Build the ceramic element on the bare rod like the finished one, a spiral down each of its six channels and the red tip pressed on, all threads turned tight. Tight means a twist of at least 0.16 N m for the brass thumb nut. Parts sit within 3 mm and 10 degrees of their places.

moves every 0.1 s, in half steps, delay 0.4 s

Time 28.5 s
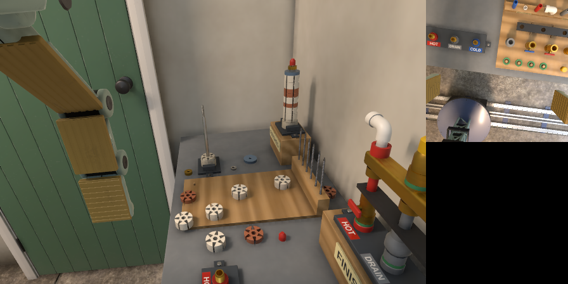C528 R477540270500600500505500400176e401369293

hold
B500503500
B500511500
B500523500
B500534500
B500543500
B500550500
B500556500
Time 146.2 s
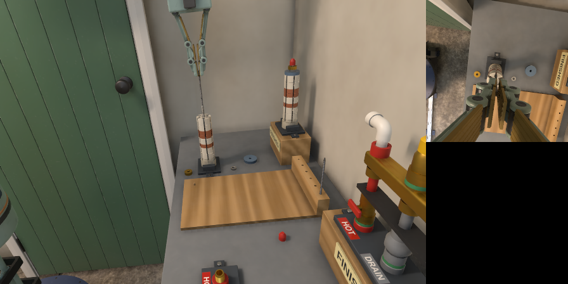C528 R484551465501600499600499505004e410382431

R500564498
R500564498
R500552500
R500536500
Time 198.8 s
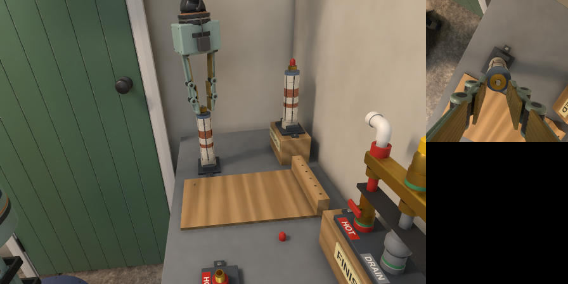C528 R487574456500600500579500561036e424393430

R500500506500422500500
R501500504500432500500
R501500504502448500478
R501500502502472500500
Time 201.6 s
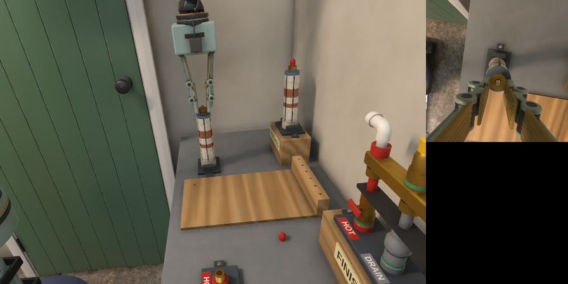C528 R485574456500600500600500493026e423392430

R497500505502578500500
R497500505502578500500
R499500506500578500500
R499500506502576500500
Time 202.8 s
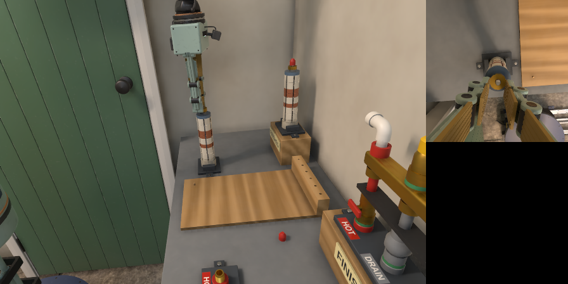C528 R482574460499600500462500408026e422392433

R508500502500578498500
R508500502500578498500
R508500500500580500500
R508500500500580500500
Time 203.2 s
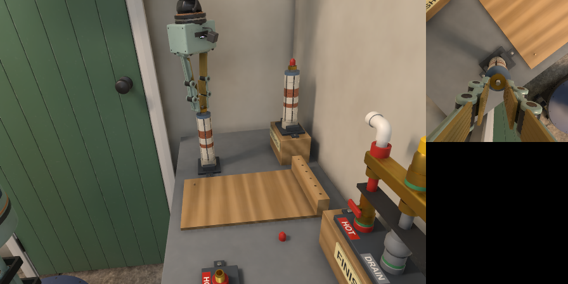C528 R483574461499600500416500445026e422393433

R509500498499580498500
R507500496498580500500
R507500496500580500500
R507500496500580498500
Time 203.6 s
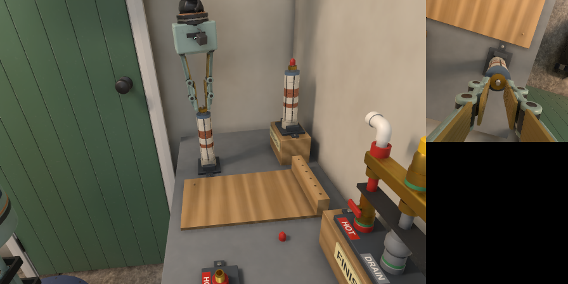C528 R485574461499600501400499496026e423393433

R505500495498570500500
R503500495498556500500
R503500497500536498500
hold
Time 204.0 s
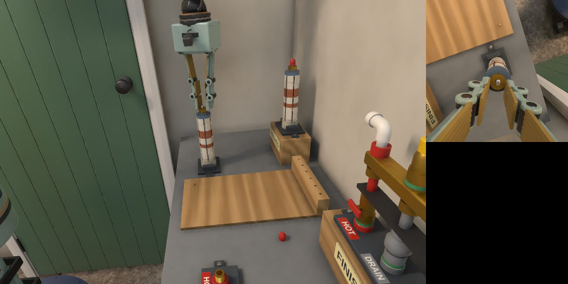C528 R486574461500600501417499555026e424394433

R500500500498502500500
hold
hold
R500500500500500500510
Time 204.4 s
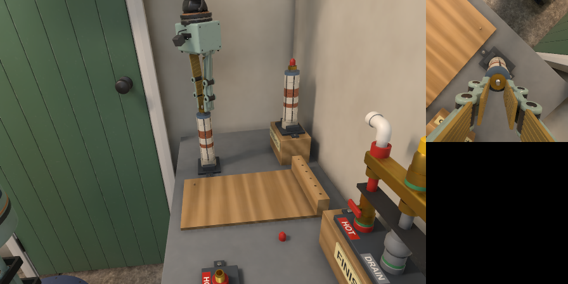C528 R487574460500600501442499581026e424394432

hold
hold
hold
hold
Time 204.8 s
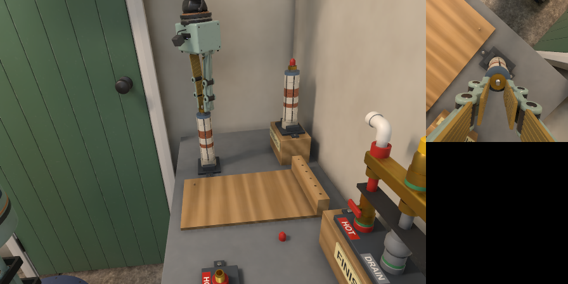C528 R487574460500600500442500581026e424394432

R500500500500488500500
R498500501500468500500
R495500503500448500500
R495500505500430500500
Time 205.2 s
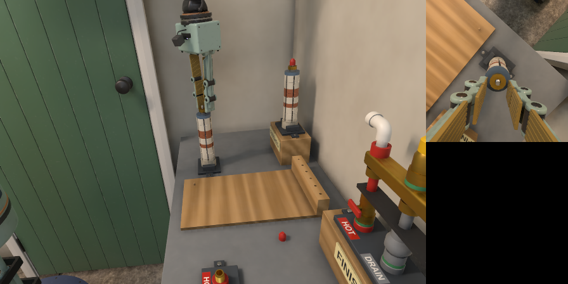C528 R487574460500600500442500581036e424394433

R495500505500420500500
R493500502500420500500
R491500502500420500500
R492500500500420500500
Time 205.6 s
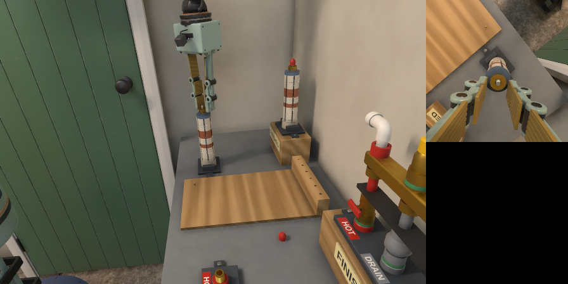C528 R487574461500600500420500560036e423394433

R492500500500420500500
R494500499500420500500
R494500499500422500500
R495500497500422500500
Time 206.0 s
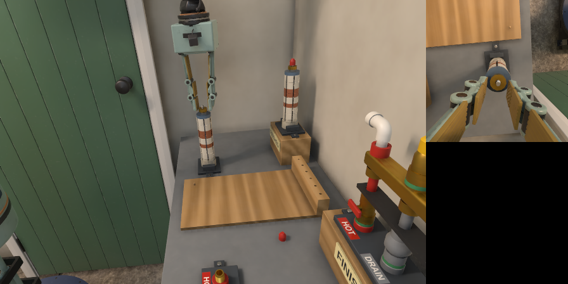C528 R485574461500600500400500495036e423393433

R493498494500422500500
R495500495500424500500
R496500493500424500500
R496502493500422500500
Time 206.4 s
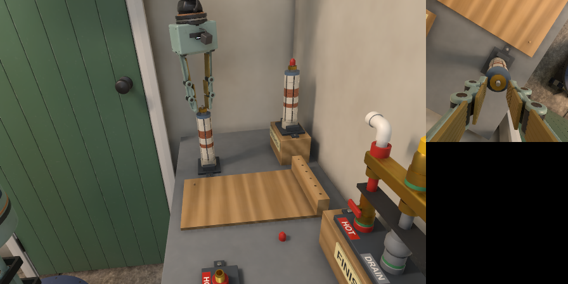C528 R483574461500600500421500438036e422393433

R498500493500422500500
R500500494500424502500
R502500492500424502500
R502500492500422500500
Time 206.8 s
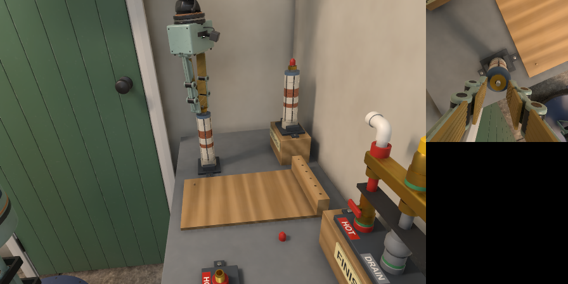C528 R482574459500600500463501407036e422392432

R502500492500422500500
R502500492500424500500
R506500493500424500500
R505500495500422500500
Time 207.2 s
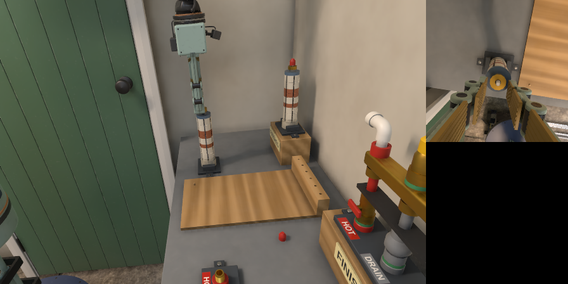C528 R482574458500600501529501404036e422392431

R505500495500422500500
R507502498500422498500
R507500498500420498500
R506500500498420500500
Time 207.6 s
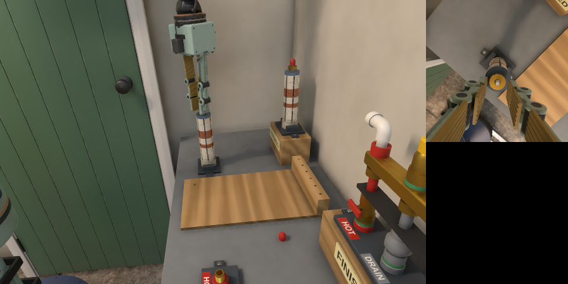C528 R483574456499600500578501437036e423392430

R508500500500420500500
R508500502500420500500
R508500502500420498500
R507500504500420498500
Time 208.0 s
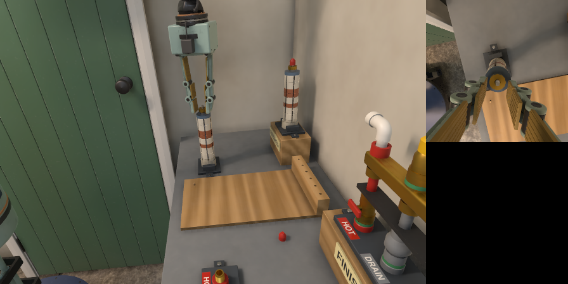C528 R485574456500600500599500486036e423393430

R507500504500420500500
R507498506500420500500
R504500507500422500500
R502500507500420500500
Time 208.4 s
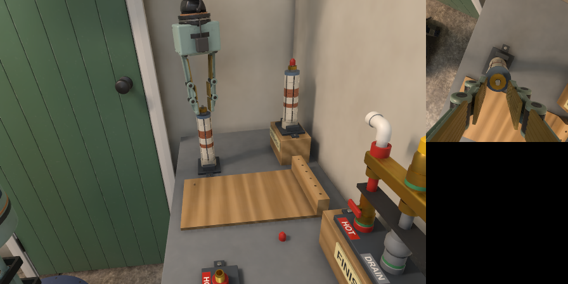C528 R486575456500600500585500553036e424393430

R502500507500420500500
R500500506500426500500
R501500504500440498500
R501500502500458498478
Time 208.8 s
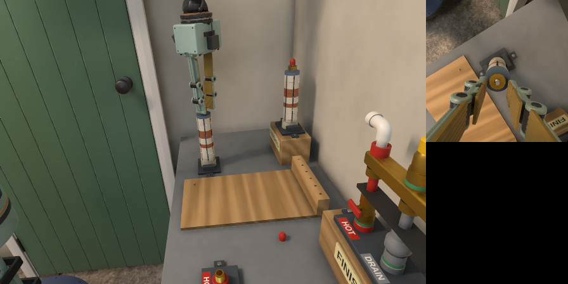C528 R488574458500600500538500593036e424394431

R500500502500480500500
hold
hold
hold
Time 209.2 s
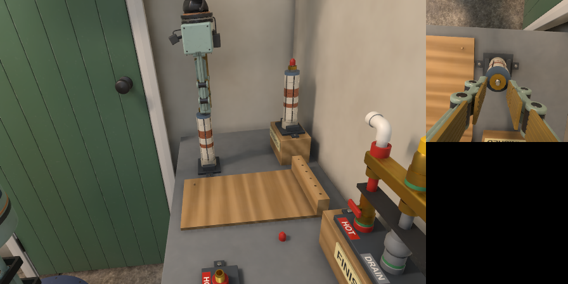C528 R488574459500600500495500600036e424394432

hold
R500500498500508500500
R499500496500524500500
R499500496500546500500
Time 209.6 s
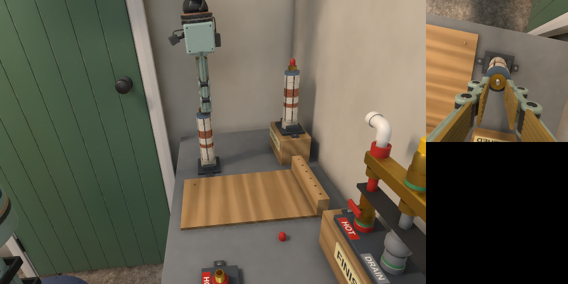C528 R488574459500600500490500599026e424394432

R500500494500566500500
R498500493500576500500
R496500493500580500500
R496500493500580500500
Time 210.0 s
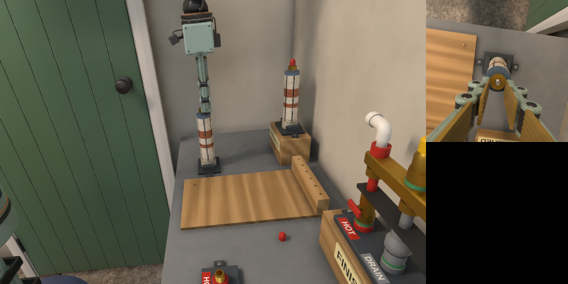C528 R488574458500600500509500600026e424394432

R495500495500580500500
R495500495500580500500
R495500497500578500500
R494500499500580500500
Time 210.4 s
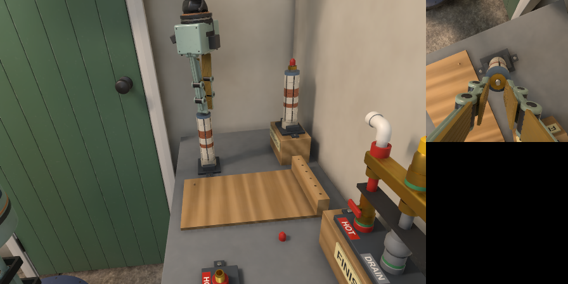C528 R487574457500600500558500581026e424394431

R494500499500580500500
R494500500500580500500
R494500500500580500500
R493500502500580500500
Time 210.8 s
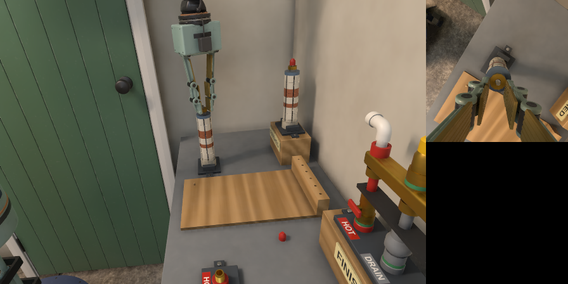C528 R486575456500600500594500533026e424393430

R495500503500580500500
R495500505500578500500
R497500505500578500500
R497500505500578500500
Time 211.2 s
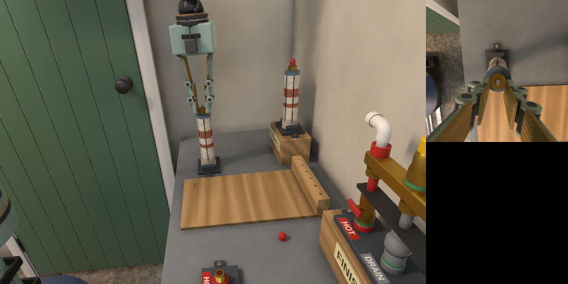C528 R484575456500600500596500472026e423392430

R499500506500576500500
R499500506500576500500
R500500506500578500500
R502500507500578500500
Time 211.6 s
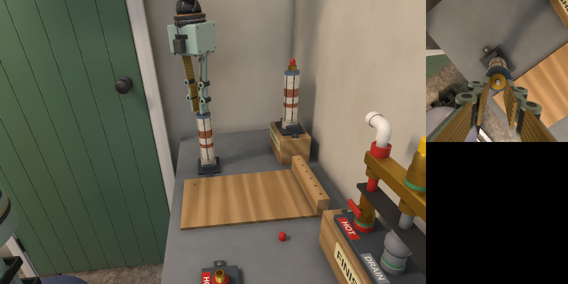C528 R482575457500600500556500417026e422392431

R502500507500576500500
R503500505500576498500
R505500505500578498500
R505500505500578500500
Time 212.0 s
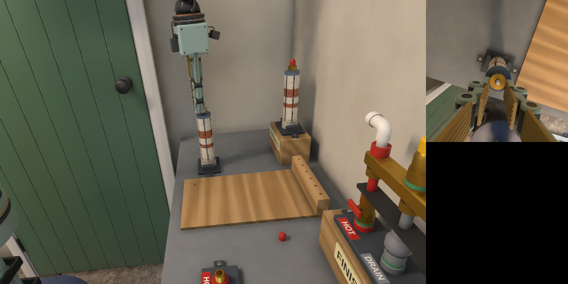C528 R482575458499600500508500400026e422392432

R507500504500578500500
R507500504500578500500
R508500502500580500500
R508500500500580500500
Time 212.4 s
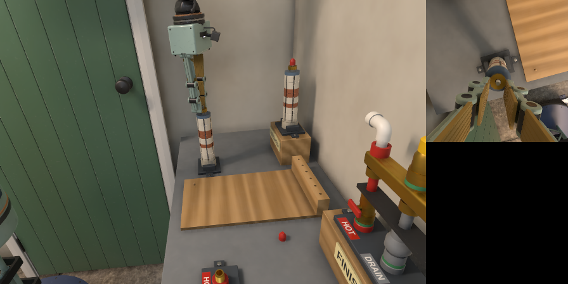C528 R482575460500600500450500413026e422393433

R508500500500580500500
R509500498498580500500
R509500498498580500500
R507500496500580500500
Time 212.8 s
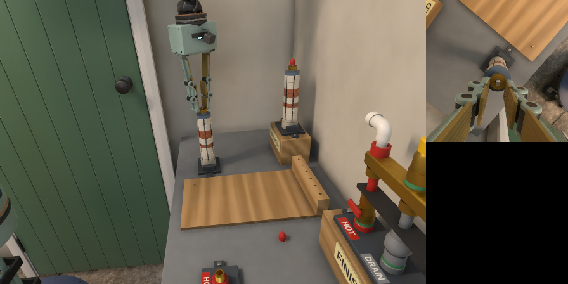C528 R484575461500600501406500465026e423393433

R507500496500580498500
R508500494498580500500
R506500493498576500500
R504500493498564500500
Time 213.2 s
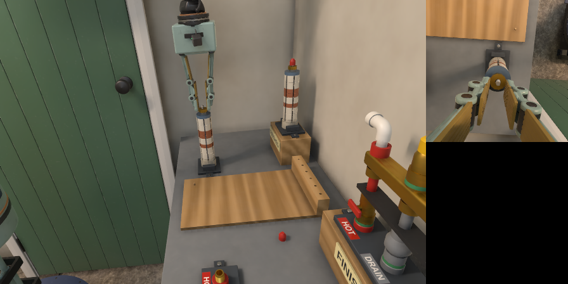C528 R485575461500600500402500518026e423394433

R503500495498546500500
R501500496498524500500
hold
hold
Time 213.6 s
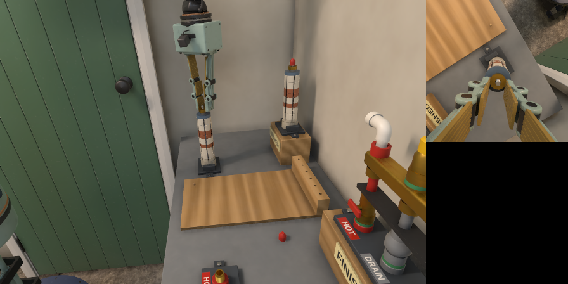C528 R487575461500600501429500570026e424394433

R500500498500500500510
hold
hold
hold
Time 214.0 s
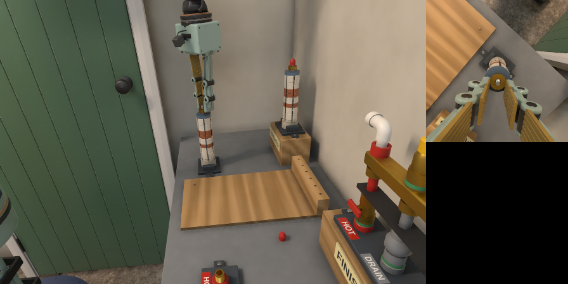C528 R487575460500600500441500581026e424394433

R498500501498494500500
R498500501498478500500
R497500503500458500500
R495500503500438500500
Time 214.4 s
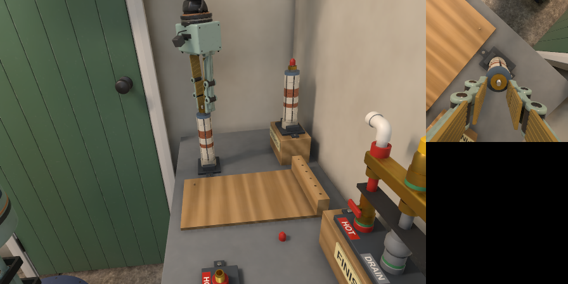C528 R487575460500600501441500581036e424394432

R495500505500426500500
R493500504500420500500
R493500502500420500500
R492500500500420500500
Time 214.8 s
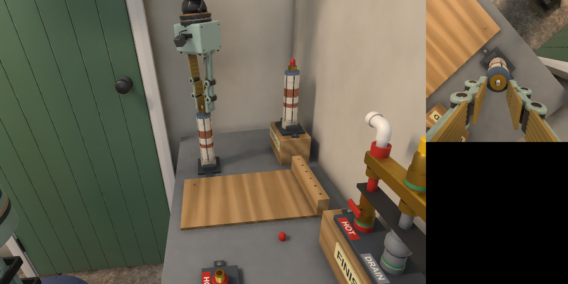C528 R487575460500600500424500565036e424394433

R492500500500420500500
R494500500500420500500
R494498499500420500500
R493500496500422500500
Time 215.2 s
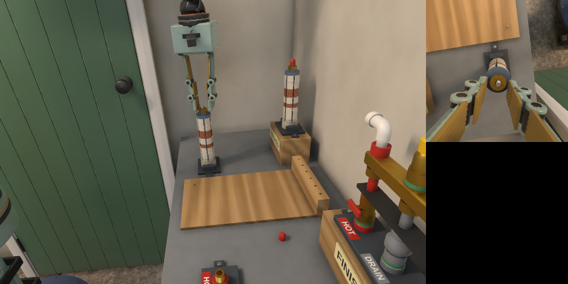C528 R485575461500600500400500501036e423393433

R493500494500422502500
R493500494500420502500
R495500495500422500500
R496500493500424500500
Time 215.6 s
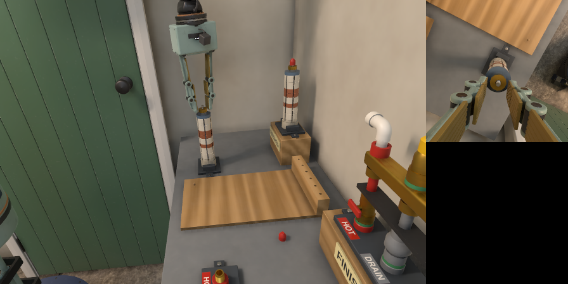C528 R484575461501600500414501450036e422393433

R498500493500424500500
R500500492500424500500
R500500492500422500500
R502500492500422500500
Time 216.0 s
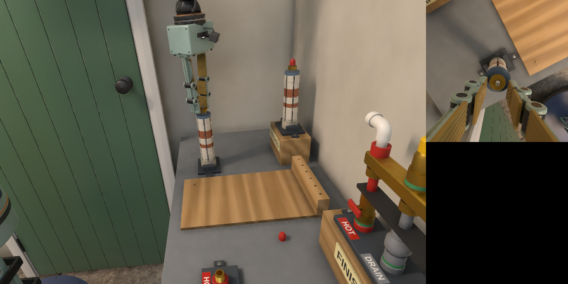C528 R482575459500600500464500407036e422392432

R502500492500424500500
R503500495500434500500
R503502497498450500478
R500502498498470500500
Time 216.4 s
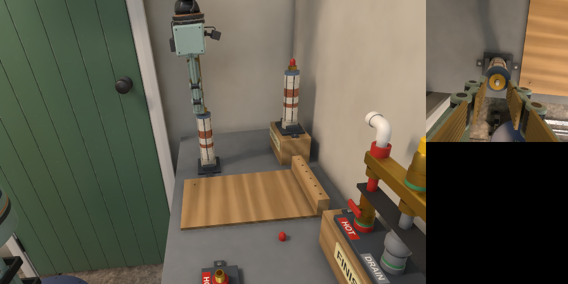C528 R482575458500600501523501403036e422392431

R500500500
hold
hold
hold
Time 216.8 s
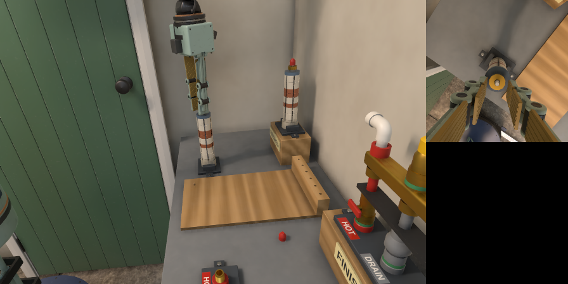C528 R483575457500600500559500419027e422392431

R500498498500502500500
R500498500500516500500
R500498502500536500500
R499498504500556500500
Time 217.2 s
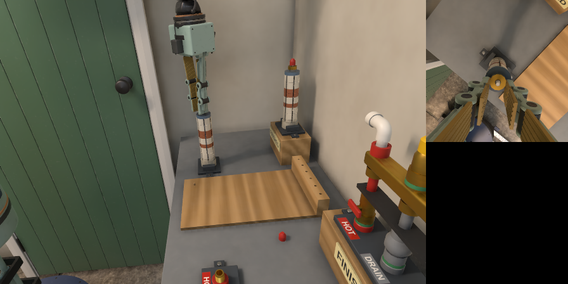C528 R483575457500600500559500420026e422392431

R499498506500570500500
R499498506500576500500
R500498506500578500500
R500498506500578500500
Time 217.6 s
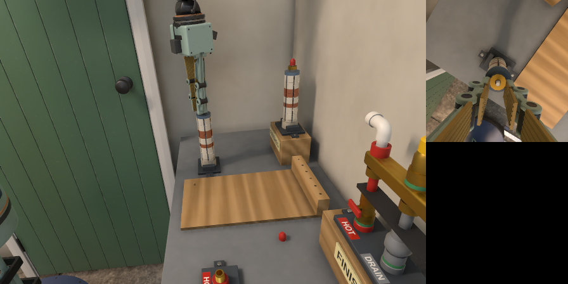C528 R482575458500600500531500405026e422392432

R502498507500578500500
R503498505500576500500
R505498505500576500500
R505498505500578500500
